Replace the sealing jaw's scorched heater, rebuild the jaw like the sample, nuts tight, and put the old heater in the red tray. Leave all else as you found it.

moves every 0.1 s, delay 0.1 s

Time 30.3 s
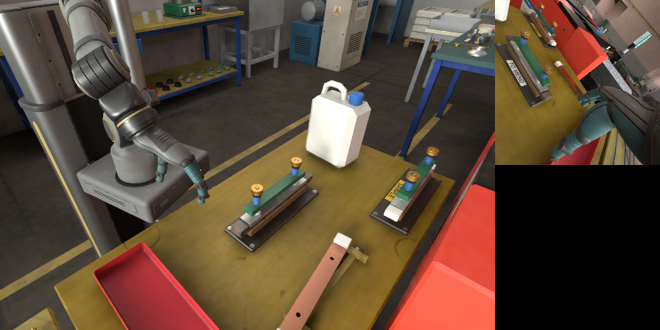C536 R472584343500600500588500453080t513490603i518589604m503590605e413526422

hold
B498504497
B493513488
B486526476
R500499502 B479538466
B474547458
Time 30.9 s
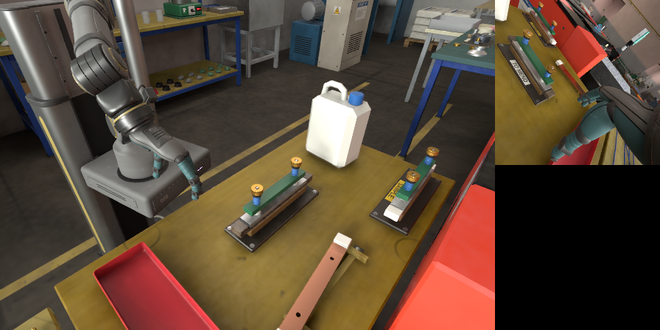C536 R468584348500600500586500449080t513490603i518589604m503590605e413526428

B472553453
B472555452
B473552454
B476545459
B481536467
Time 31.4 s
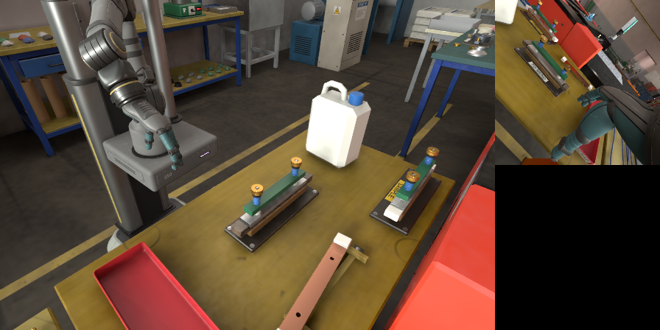C536 R457584371500600500576500435080t513490603i518589604m503590605e415526457

B487524478
B494511490
hold
hold
hold
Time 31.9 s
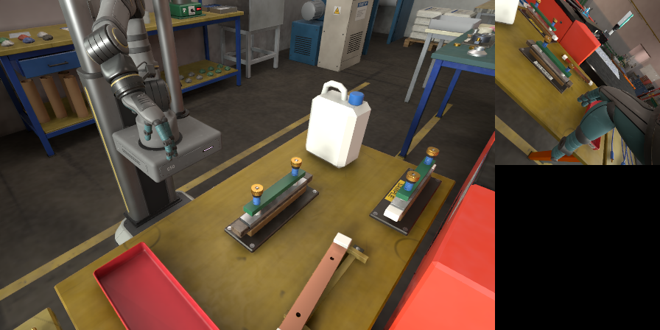C536 R454584377500600500572500431080t513490603i518589604m503590605e418526469

hold
hold
hold
hold
Ri501500500m501500500
Ri502500500
Rm502500500
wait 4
R508496496500503500500t500502501i500495501m500498500
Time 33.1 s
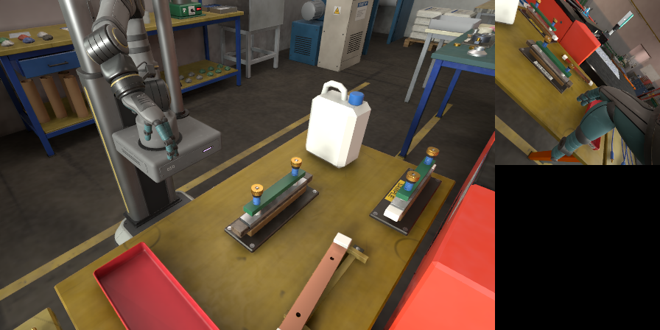C536 R454584377500600500572500431080t513490603i520589604m505590605e418526469

R517492492500506500500t500507501i500490501m500492500
R533491486500512500500t500512501i500486501m500488500
R547491481500516500500t500512501i500488500m500488500
R557494477500518500500i500489500m500488500
R561496475500519500500t500506499i500489500m500488500
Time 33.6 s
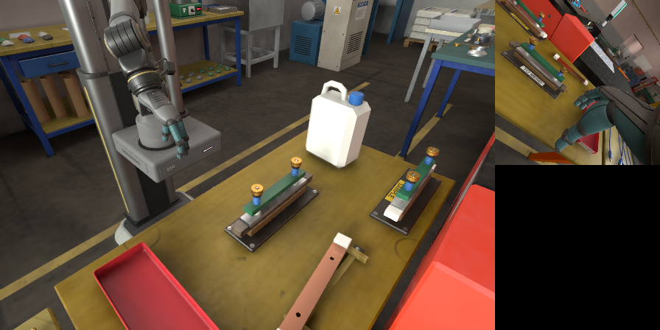C536 R465581373499600500562501422061t513501606i520574605m505577605e421525466

R562499475500520499500t500503498i500496500m500489500
R562500475499520499500t500507499i500495500m500495500
R562502475499520499500t500502500i500499500m500499500
R561504476499520499500t500510500i500492499m500495499
R555508478499519499500t500502500i500499500m500498500
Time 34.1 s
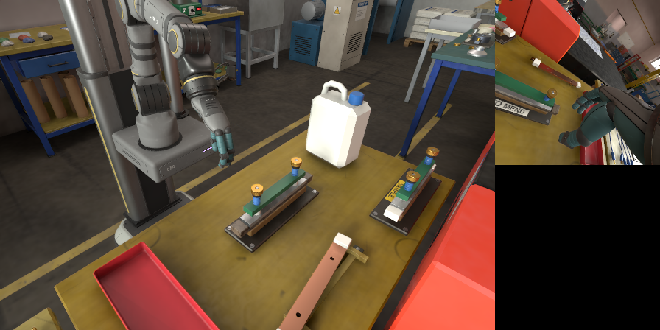C536 R491580362499600501538501407045t513508605i520565606m505567605e431526450

R547511481499516499500t500504500
R532512486499512500500t500510498i500497499m500495499
R518512492t500502500i500501500m500501500
R507509497500503500500m500501500
R501505499500501499500
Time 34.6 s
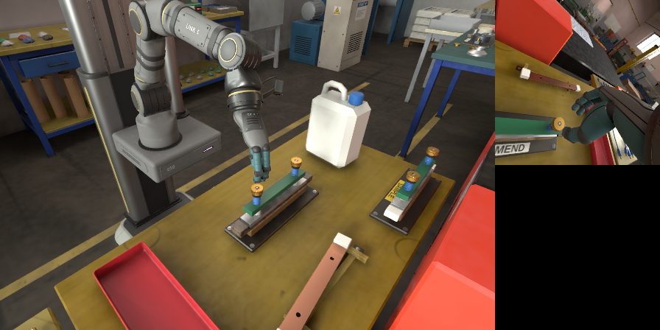C536 R507585356499600500520500402033t513517604i520562605m505563605e444532437

hold
hold
hold
hold
R500506499
R500512499
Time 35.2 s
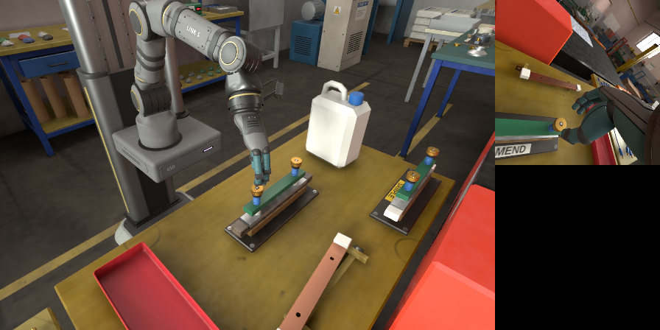C536 R507586356500600500519500402037t513514605i520564605m505564605e444532437

R499520500
R499523500
R499521500
R499517499500499500500
R499510499
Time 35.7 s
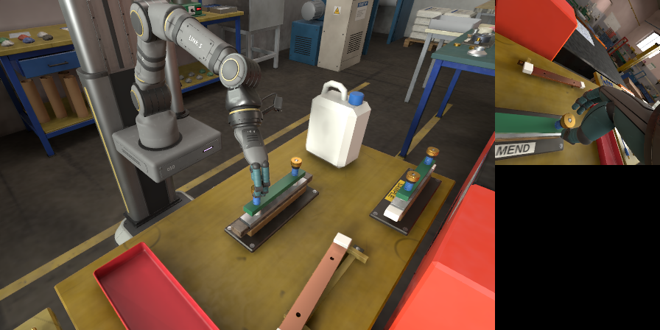C536 R507594356500600500519500402037t513514605i520564605m505564605e444532436

R499505499
hold
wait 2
Rt500503500i500497500m500498500
Rt500505500i500495500m500495500
Rt500505500i500495500
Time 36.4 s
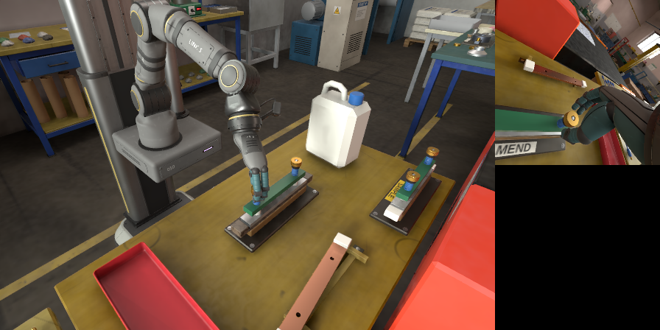C536 R506596356500600500520500402035t513515605i520563605m505564605e445532436

Rt500505500i500495500m500495500
Rt500505500i500495500m500495500
Ri500495500m500495500
Rt500505500i500495500m500495500
Rt500500499i500499500m500495500
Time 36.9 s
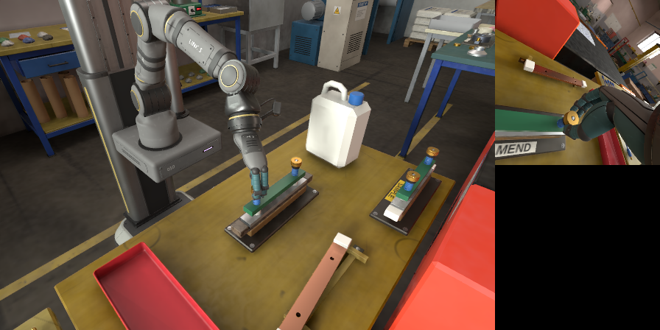C536 R506596356500600500520500402022t513521605i520556606m505556605e445532436

R500500500t500499500m500495500
Rt500505499i500496499m500499499
Rt501513497i499493498m500497498
hold
R500499500500498500500t501513497i499492498m500495498
R500499500500485500500t502513497
R500500500500469500500
R500500500500458500500
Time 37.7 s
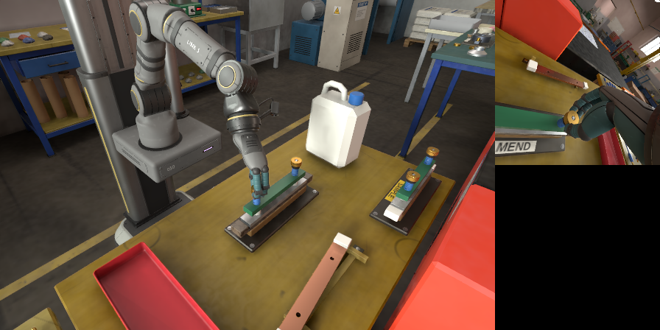C536 R506596356500600500529500404018t512524604i520555606m505554605e444532436

R500500500500453500500t502513496i498491497m499494498
R500500500500452500500t502515495i498489497m499493497
R500499500500451500500t502517495m500492497
R500499500500451499500t502517494i499488496
R500499500500453499500
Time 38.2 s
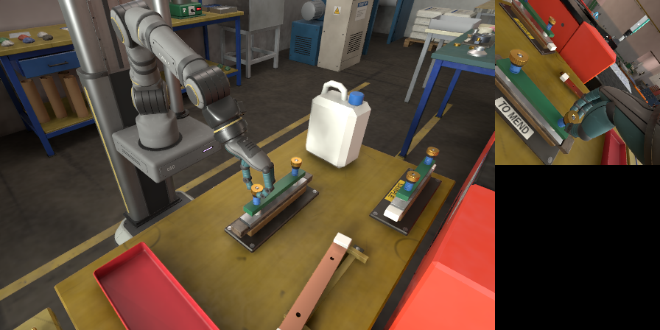C536 R506596356499600500582501443017t512525604i520556606m505554605e436533429

R500499500500466499500i498488496
hold
R499499501500493500500
Rt505517495
hold
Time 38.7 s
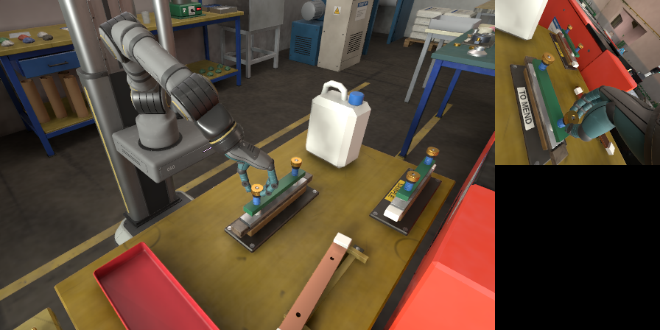C536 R506596356500600500597500476017t511525604i520555605m506554605e432539420

hold
R511499495t502509498i499494499m500496499
R520498489t499500500i500499500m500499500
R524498487t499500499i500502500m500502500
R522500489t500505499i500505501m500505501
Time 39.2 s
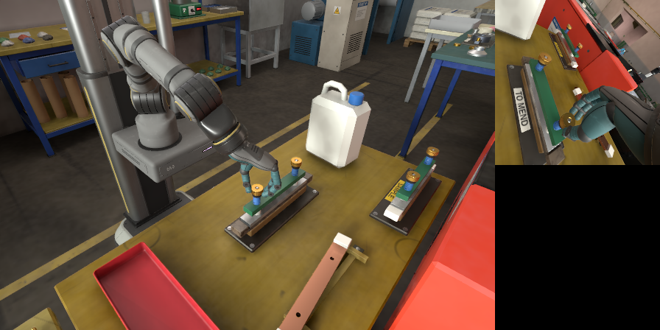C536 R509595354500600500597500477024t510515605i520552605m506552605e433540418

R518500495t504506499i500505500m500505500
R514500500t505502500i500504500m500504500
R512500503t503493500i500508500m500509500
R510500506t503485500i500513500m500513500
R506499510t503483500m500512501
